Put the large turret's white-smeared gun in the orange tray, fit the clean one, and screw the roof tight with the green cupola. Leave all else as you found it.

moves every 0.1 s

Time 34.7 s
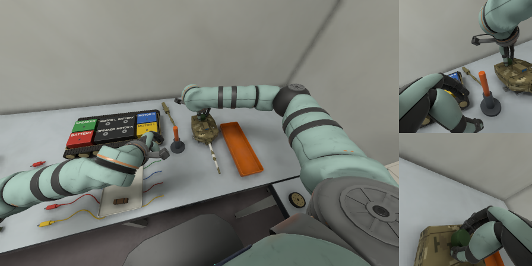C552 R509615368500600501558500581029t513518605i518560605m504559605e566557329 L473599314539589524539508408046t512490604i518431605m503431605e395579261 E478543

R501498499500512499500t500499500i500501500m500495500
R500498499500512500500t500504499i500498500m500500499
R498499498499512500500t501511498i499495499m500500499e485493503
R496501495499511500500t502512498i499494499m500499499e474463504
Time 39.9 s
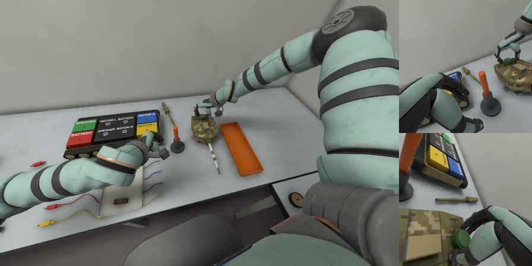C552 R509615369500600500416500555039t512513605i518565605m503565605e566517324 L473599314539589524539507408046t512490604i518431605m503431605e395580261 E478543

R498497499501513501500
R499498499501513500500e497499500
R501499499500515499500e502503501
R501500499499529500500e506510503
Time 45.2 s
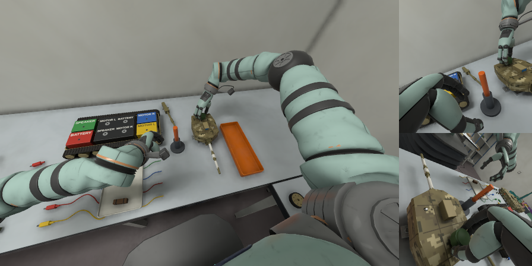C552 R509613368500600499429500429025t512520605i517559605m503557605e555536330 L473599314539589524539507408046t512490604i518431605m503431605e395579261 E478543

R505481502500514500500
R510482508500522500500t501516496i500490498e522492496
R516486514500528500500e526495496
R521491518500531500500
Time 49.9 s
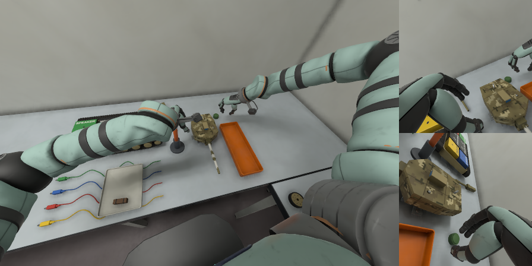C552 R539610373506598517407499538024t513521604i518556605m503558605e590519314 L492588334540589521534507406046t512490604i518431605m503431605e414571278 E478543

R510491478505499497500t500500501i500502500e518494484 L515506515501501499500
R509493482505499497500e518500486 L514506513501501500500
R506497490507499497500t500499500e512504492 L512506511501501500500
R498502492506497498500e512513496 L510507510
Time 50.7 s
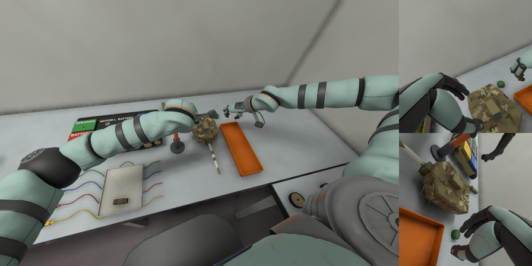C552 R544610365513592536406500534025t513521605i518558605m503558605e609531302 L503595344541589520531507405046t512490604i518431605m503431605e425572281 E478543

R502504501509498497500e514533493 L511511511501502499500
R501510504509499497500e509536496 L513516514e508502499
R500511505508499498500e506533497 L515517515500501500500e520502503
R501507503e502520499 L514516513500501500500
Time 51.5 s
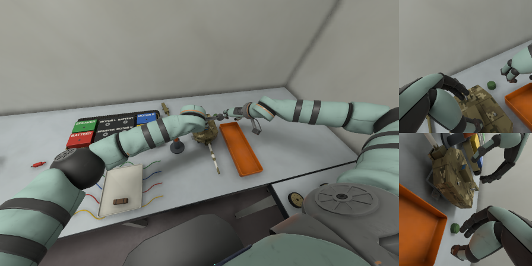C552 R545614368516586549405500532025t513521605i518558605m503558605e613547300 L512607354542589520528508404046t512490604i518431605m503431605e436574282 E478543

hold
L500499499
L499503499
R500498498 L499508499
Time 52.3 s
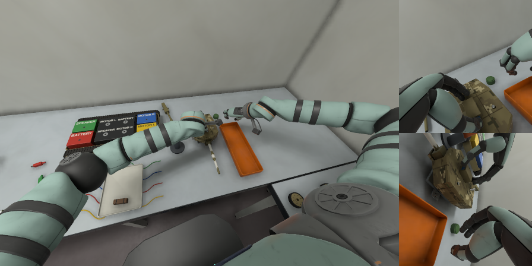C552 R545614368516586549405500532025t513521605i518558605m503558605e614547300 L512613354542589519528508404043t512488604i518433605m503432605e437577281 E478543

L499504498t500496500i500505500m500504500
L499501499t500501500i500505500m500504500
Li500501500m500504500
Lt500495500i500502500m500501500
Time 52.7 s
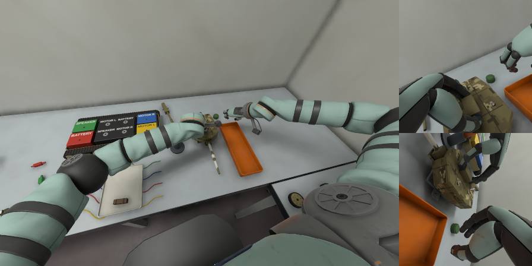C552 R545614368516586549405500532025t513521605i518558605m503558605e614547300 L512615354542589519528508404035t513485604i518438605m504437605e437578281 E478543

Lt501486498i500508498m500503499
Lt501478495i499514496m500506498
R500498498 L500497498t502478494i499514496m500507498
R502498494498499502500 L500492498t502477494i499515496m500508498
R504496489495497504500 L499486498
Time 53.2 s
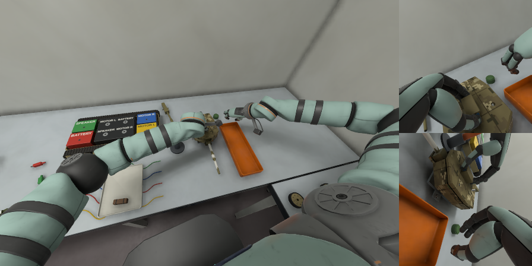C552 R545614366514587547405499530025t513521605i518558605m503558605e614546299 L512613354542589519528508404033t513483604i517438605m503438605e437578281 E478543

R504492484494496506500e505490491 L499480498e500497502
R502488483495495508500 L498474498e497487506
R500485486497495510500 L495464497e492480507
R497481490499497511500 L489456496e488480506
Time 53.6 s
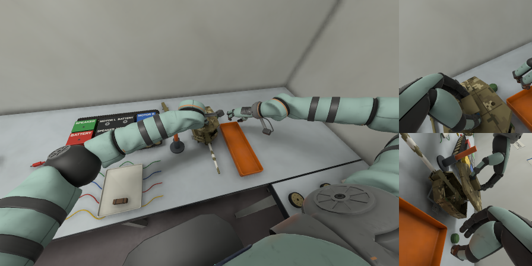C552 R546610361501591542404490524025t513521605i518558605m503558605e616539294 L511603353542589519528508404033t513483604i517438605m503438605e435572283 E478543

R494478494501498512500 L477456492e478483502
R493476498503499512500 L465461488e467486497
R493473502506501511500 L455469486e460490492
R494470506508504511500 L451478484e457495488
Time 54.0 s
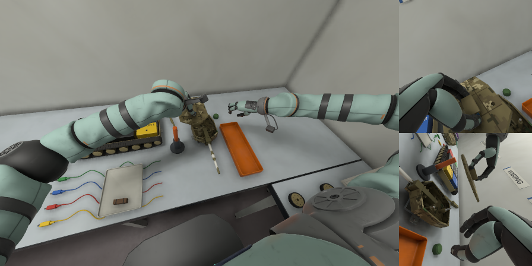C552 R543598361484586548407470523025t513521605i518558605m503558605e618534290 L494585349542589520528508404033t513483604i517438605m503438605e421566282 E478543

R498465513511508510500 L451482484e458496485
R503462519513511508500e501495494 L454484485e462495483
R508467520512513505500e498489497 L464485488e471494486
R514474518510515501500 L475486491e481494490
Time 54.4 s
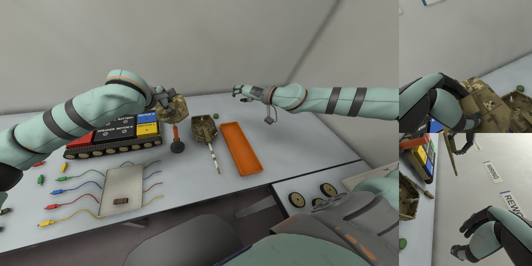C552 R545583371486575565415457532025t513521605i518558605m503558605e618530288 L477579343542589520528508404033t513483604i517438605m503438605e405564275 E478543

R517481515507515497500 L487491495e490496495
R519489511504514494500 L495496498500499500500t501478494
R517497506500512492500 L499499499
R514503501496509490500
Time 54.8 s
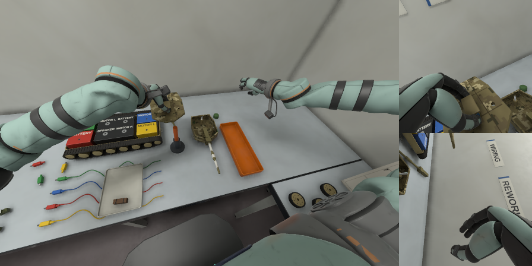C552 R553581376507573568419464546025t513521605i518558605m503558605e617526287 L475577343542589520528508404033t513483604i517438605m503438605e402563273 E478543

R509511495493505488500
R502517489491501487500
R491524484488494488500
R478530479486487489500
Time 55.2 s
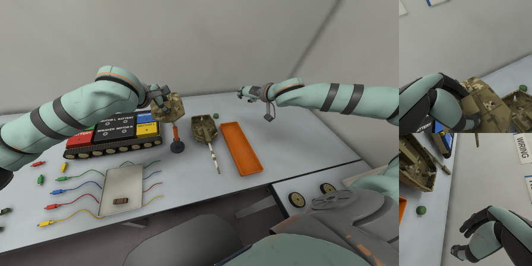C552 R552590371519580557413487547025t513521605i518558605m503558605e618534289 L475577343541589520528508404033t513483604i517438605m503438605e402563274 E478543

R464533476488480490500
R455533474490475492500
R450530474493472496500
R448526475496472498500
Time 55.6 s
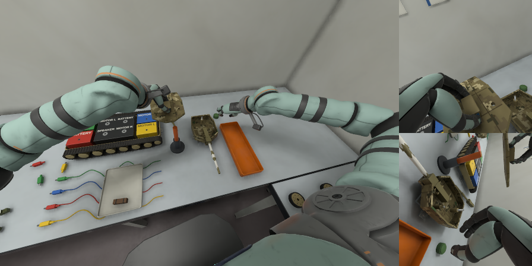C552 R532605360507586551401501511025t513521605i518558605m503558605e615550298 L475578343541589520528508404033t513483604i517438605m503438605e402563273 E478543

R451522477498474500500
R456518479500476501500
R467513484501482501500
R477508488501488501500
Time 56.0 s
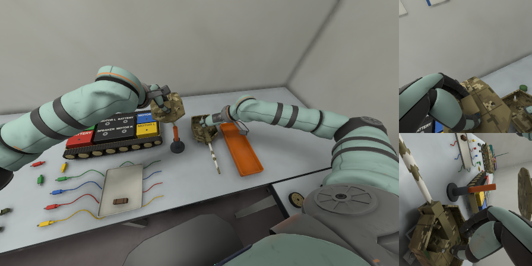C552 R516613353491586550402501482025t513521605i518558605m503558605e607563306 L475578342541589520528508404033t513483604i517438605m503438605e402563273 E478543

R488503493501493501500
hold
hold
hold
hold
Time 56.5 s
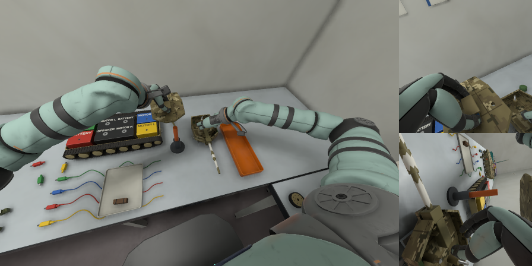C552 R513614352487586550403500476025t513521605i518558605m503558605e605565307 L475578342542589520528508404033t513483604i517438605m503438605e402563274 E478543

R500504499
R500510499
R499512499
R499512498t500503500i500498500m500498500
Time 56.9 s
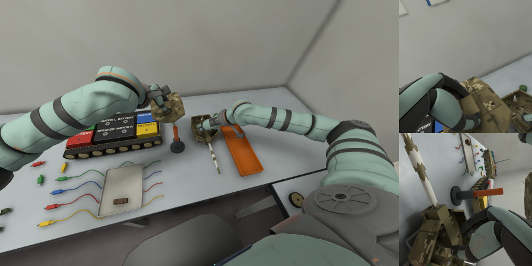C552 R513617352487586550403500476025t513521605i518558605m503558605e605568307 L475578342542589520528508404033t513483604i517438605m503438605e402563274 E478543

R500511498t500505500i500496500m500495500
R500509498t500505500i500496500
R499505499t500504500i500496500m500495500
Rt500504500i500495500m500495500
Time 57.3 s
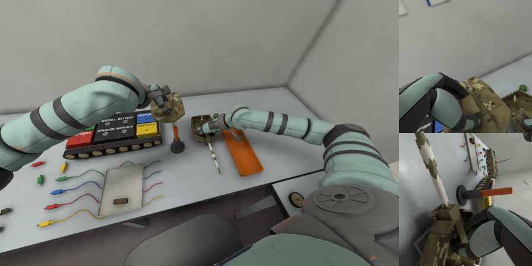C552 R512623352487586550403500476016t513525605i518554605m503554605e604570306 L475578342542589520528508404033t513483604i517438605m503438605e402563274 E478543

Rt500499500m500501500
Rt500504499i500498499m500498499 Lt500478494i501515497
R500499499t501514496i500494498m500496498
Rt502522492i500489496m500493497
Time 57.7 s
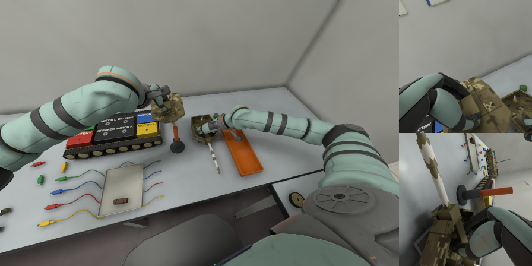C552 R513623352487586550403500476014t513525605i518552605m503553605e604570306 L475578343542589520528508404032t511484604i518439605m503438605e402563274 E478543

R500497498t503524491i499487495m500492497
R500492498i499486495
R499484499m501491497
R500473499t502522491
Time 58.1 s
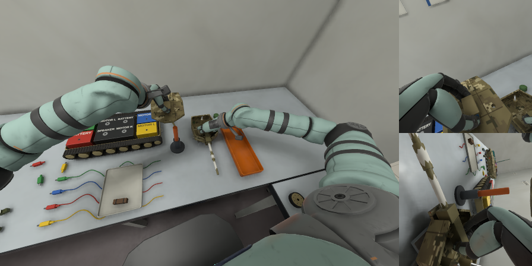C552 R513620352488585550403500476013t513527604i518552605m503552605e605568306 L475578342542589520528508404032t511484604i519439605m503438605e402563273 E478543

R504466499 Lt503478494
R520467503
R538475508499501500500
R550491511
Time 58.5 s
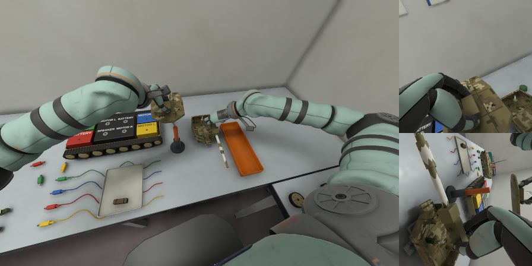C552 R522607354488586550403500476012t513527604i518552605m504552605e611556303 L475578342542589520528508404032t511484604i519439605m503438605e402563273 E478543

R554508512
R550519511501500499500 Lt504477494
R543523509
R531521506
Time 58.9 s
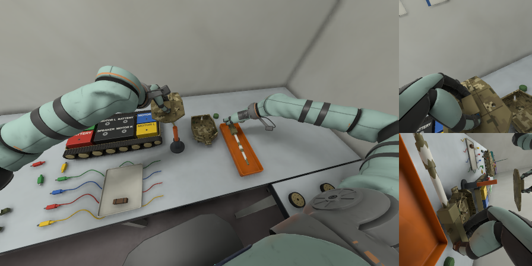C552 R543614359488586550403500477012t513527604i518552605m504552605e617552294 L475578343542589520528508404033t512484604i519439605m503438605e402563274 E478543

R519517503500501499500
R508509500
hold
hold
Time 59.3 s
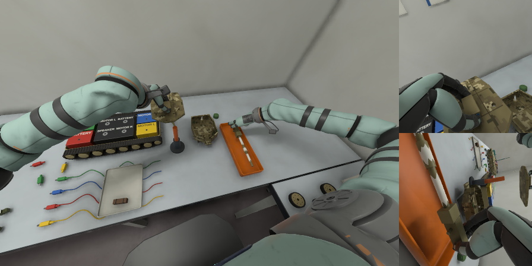C552 R549619360489586550403501477012t513527604i518552605m504552605e618555292 L475578342542589520528508404033t513484604i519439605m503438605e402563273 E478543

hold
R500498499
R500499499
R500502500498499501500
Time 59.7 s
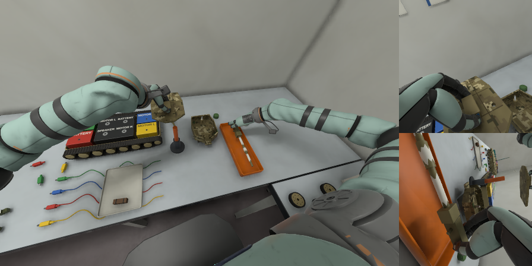C552 R549620360489586550403501477012t513527604i518552605m504552605e618555292 L475578343542589520528508404033t513484604i519439605m503438605e402563273 E478543

R500506501496498502500
R499509500496498502500
R499511500497498501500
R500513499
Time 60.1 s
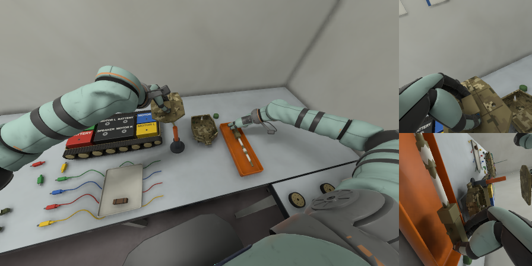C552 R549624361486588546403497475012t513527604i518552605m504552605e617561294 L475578343542589520528508404033t513484604i519439605m503438605e402563273 E478543

R500513498
R499512498e496509503
R499510498
R500505499
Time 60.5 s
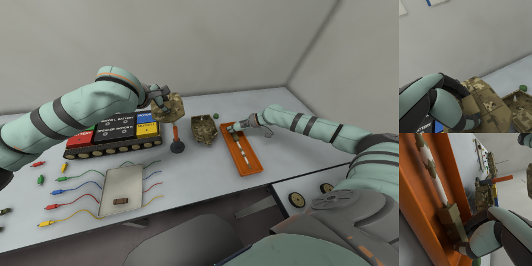C552 R548631361485588545403497474012t513527604i518552605m504552605e616565294 L475578343542589520528508404033t513484604i519439605m503438605e402563273 E478543

hold
hold
Lt504477494i498515496
Rt502516494i499489496m500493497
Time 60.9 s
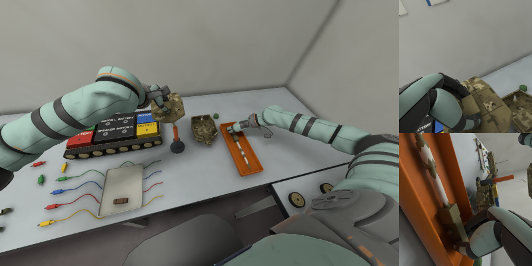C552 R549631361485588545403497474012t513527604i518552605m504552605e616566294 L475578343542589520528508404033t513484604i519439605m503438605e402563274 E478543

R500499499t501506499i500496499m500498499
R500498499t500499500i500501500m500501500
Rt500499500i500501500m500501500
Rt500499500i500502500m500502500
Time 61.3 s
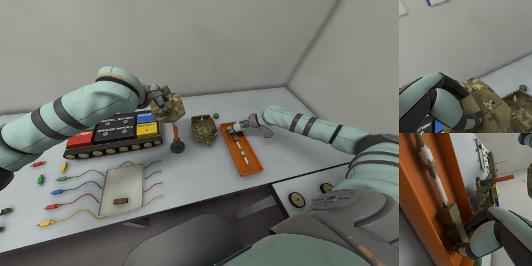C552 R549631361485588545403497474016t513525605i518554606m504554606e616565294 L475578343542589520528508404032t515484604i517439605m503439605e402563274 E478543

Rt500498500i500502500m500502500
Rt500494500i500505500m500505500 Lt500477493
Rt500493500i500506500m500506500
hold
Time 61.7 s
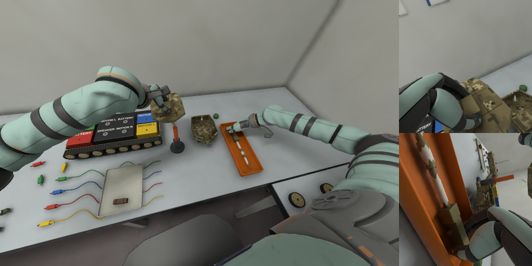C552 R549631361485588545403497474028t513519605i518559606m504560606e616565294 L475578343542589520528508404032t514484604i517439605m503439605e402563273 E478543

Ri500502500
R500496498t500499500
R500488498
R500478500500501500500t500498500i500502500m500502500
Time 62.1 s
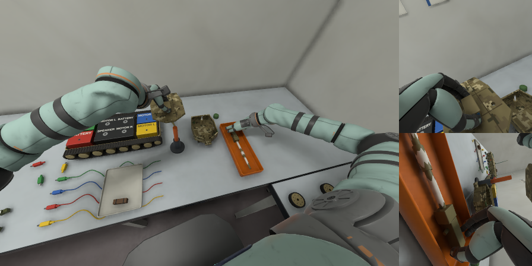C552 R549629361485588545403497474030t512518605i518561606m504561606e616564294 L475578343542589520528508404032t514484604i517439605m503439605e402563273 E478543

R505471510501504500500
R510469521502508500500
R517477533502510499500
R523487543502511499500
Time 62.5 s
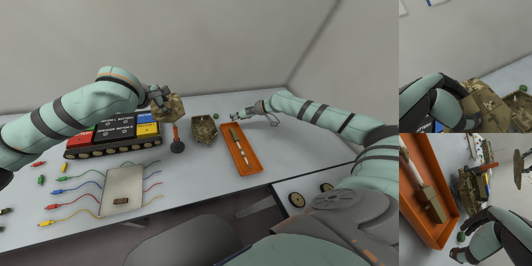C552 R555617373492587548401498486034t512516605i518562606m504563606e616558296 L475578343542589520528508404032t514484604i517439605m503439605e402563274 E478543

R524493547502511499500
R524495548502511499500e482511521 Lt500477493i501515496
R524495546502510499500
R522494542502508499500
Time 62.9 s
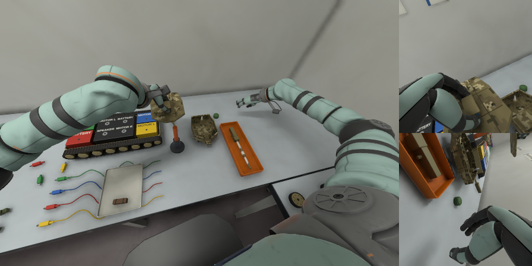C552 R566615394500587550400499501034t512516605i518563606m504563606e609563303 L475577342541589520528508404032t512484604i518439605m503438605e402563273 E478543

R517494534502506499500
R512495524502504499500
R507496512
hold
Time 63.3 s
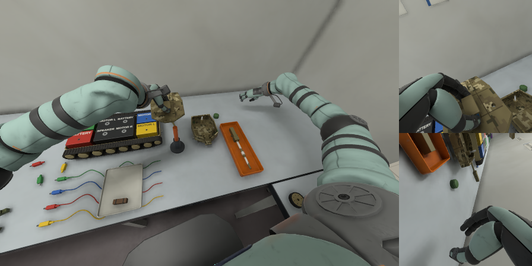C552 R571614403502586551400499506034t512516605i518563606m504563606e602566310 L475577342542589520528508404032t512484604i518439605m503438605e402562273 E478543

hold
hold
hold
B500500501
B500501507
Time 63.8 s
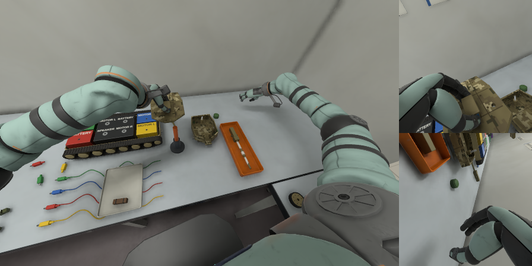C552 R571614403503586552400500506034t512516605i518563606m504563606e602566310 L475577342542589520528508404032t512484604i518439605m503438605e402563273 E478543

B501503519
Lt503477494 B501504534
B501506546
B501508556
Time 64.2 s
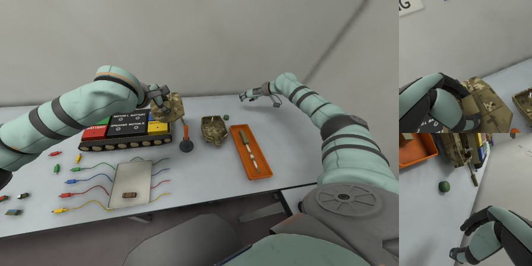C552 R570614403503586552400500506034t512516605i518563606m504563606e601566310 L474577342541589520528508404032t512484604i518439605m503438605e401563273 E478543

B502509564
B502509569
B501509572
B501509571
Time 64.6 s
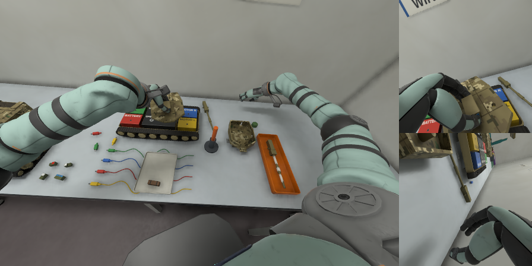C552 R571614403503586552400500506034t512516605i518563606m504563606e602566310 L475577342542589520528508404032t512484604i518439605m503438605e402563273 E478543

B502509568
B502508561
B501507552
B501505541
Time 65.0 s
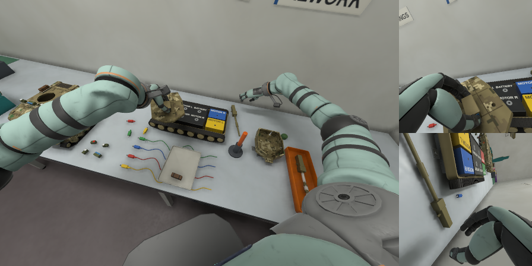C552 R571614403503586552400500506034t512516605i518563606m504563606e600566311 L475577342542589520528508404032t512484604i518439605m503438605e401563271 E478543

B501504529
B500502515
hold
hold
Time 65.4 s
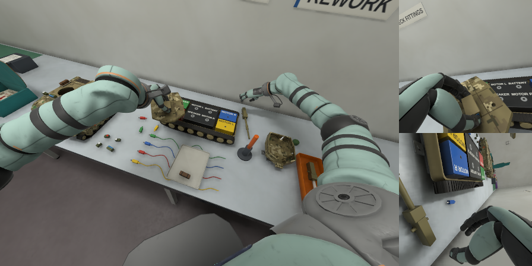C552 R571614403503586552400500506034t512516605i518563606m504563606e602566310 L475577342542589520528508404032t512484604i518439605m503438605e402563273 E478543

hold
hold
hold
Lt504477494i499514497
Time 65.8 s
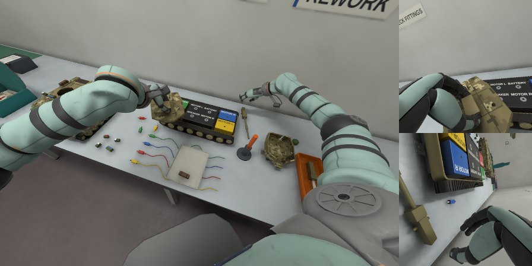C552 R571614403503586552400500506034t512516605i518563606m504563606e602566310 L475577342542589520528508404032t512484604i518439605m503438605e402563273 E478543

hold
hold
R501505497
R501513496
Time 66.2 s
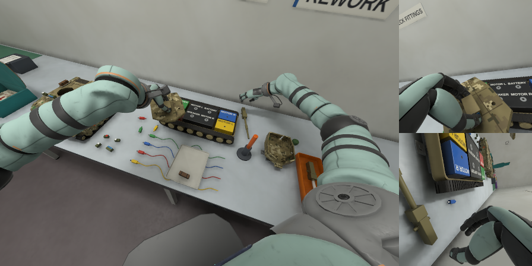C552 R571615403503586552400500506034t512516605i518563606m504563606e602566310 L475577342542589520528508404032t514483604i518438606m503438605e402563273 E478543

R501515496500501500500
R501513496
R501507497
hold
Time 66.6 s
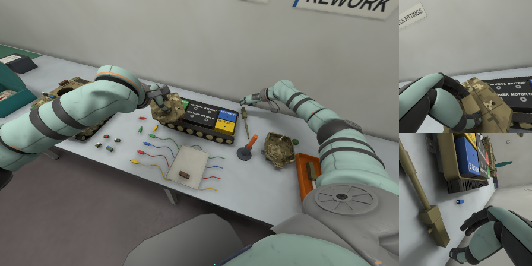C552 R572621402503586551400500507034t512516605i518563606m504563606e601570309 L475577342542589520528508404032t514483604i518438606m503438605e402563273 E478543

hold
Lt501477494i499515496
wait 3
R499497498
hold
hold
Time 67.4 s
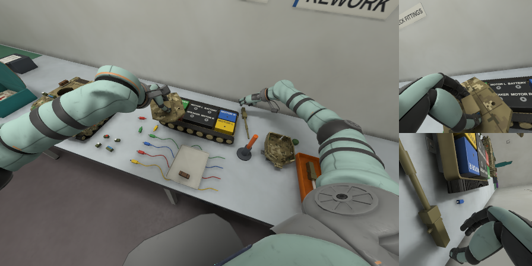C552 R572621402503586552400500507034t512516605i518563606m504563606e601569309 L475577342542589520528508404032t514483604i517438605m503438605e402563273 E478543

R499504498
R499511499t500504500i500496500m500496500 Lt500477493
R500514499t500506500i500494500m500494500
R500514498i500494500m500494500
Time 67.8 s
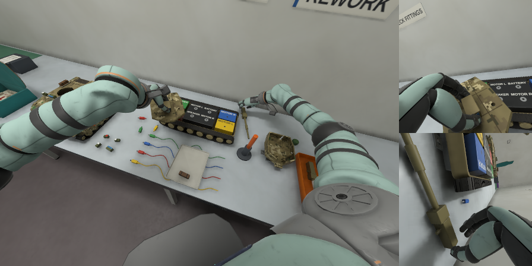C552 R572627402503586552400500507025t512520605i518558606m504559606e599572309 L475577342542589520528508404032t513483604i517438605m503438605e402563273 E478543

R499512498t500505500i500494500m500494500
R499509498500500499500t500504500i500494500m500494500
R500505498t500504500i500494500m500494500
R500501498t500504500i500494500m500494500
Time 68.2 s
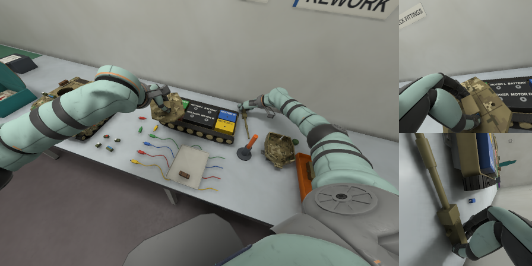C552 R572631402504586551400500507016t512524605i518552606m504552606e598575310 L475577342542589520528508404032t512483604i517439605m503438605e402563273 E478543

Rt501504499i500496499m500498499
Rt502513496i500492497m500496498
Rt503521492i499487494m500494496
Rt503523491i499485494m500493496
R499496498t503523491i499484494m500492497
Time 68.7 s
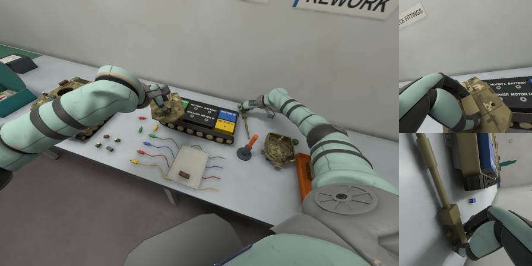C552 R572631402504586551400500507013t513526604i518551605m503551605e598575310 L475577342542589520528508404032t512483604i517439605m503438605e402563273 E478543

R499488498
R499476498
R496464496
R491455494500499500500e511475499
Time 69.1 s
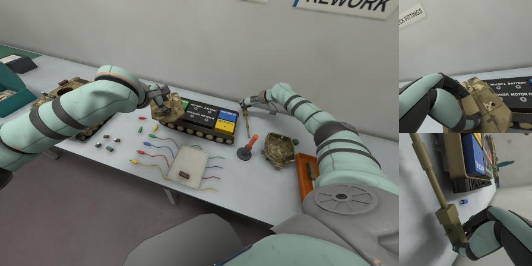C552 R571625402504586551400501507012t513526604i518551606m503551605e601570309 L475577342542589520528508404032t512483604i517439605m503438605e402562273 E478543

R481454488500497500500e512473498
R471457482500496501500e511476496
R464463478500496501500
R460468476500496500500
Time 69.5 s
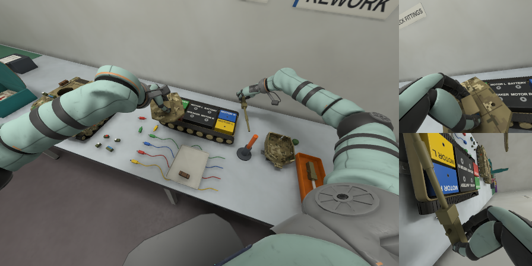C552 R560605395501586552400500502012t513526604i518551606m503551605e607558306 L475577342542589520528508404032t512483604i517439605m503438605e402563273 E478543

R457473474500496500500
R456476473499495501500
R456479471499495501500
R456479470500495501500
